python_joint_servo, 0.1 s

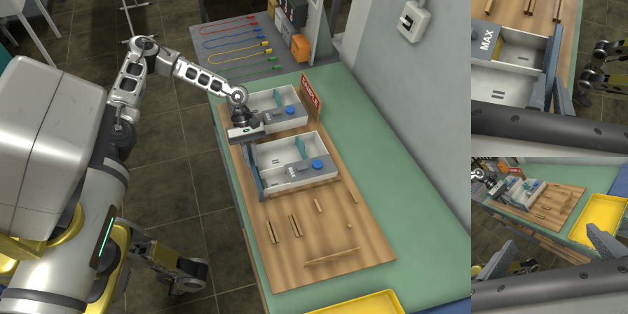R joints 26 64 13 132 -68 79 -3, 342 -197 1137, 38 76 -53, 86 -50 -9, 110. L joints 57 96 -79 108 -50 52 -80, 350 353 888, 22 -61 -76, -94 -33 -1, 13. Torso joints 390. Base. Camera 410 -185 1677, -12 57 -81, 99 10 -7
right.servo_j([0.459, 1.108, 0.234, 2.312, -1.193, 1.387, -0.054])
right.gripper.move(0.110)
left.servo_j([0.989, 1.682, -1.374, 1.889, -0.880, 0.916, -1.396])
left.gripper.move(0.013)
torso.move(0.390)
base.move(0.000, 0.000, 0.000)

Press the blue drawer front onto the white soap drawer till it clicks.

right.servo_j([0.472, 1.113, 0.223, 2.309, -1.190, 1.385, -0.051])
left.servo_j([0.985, 1.681, -1.372, 1.897, -0.905, 0.915, -1.374])
left.gripper.move(0.000)
torso.move(0.389)
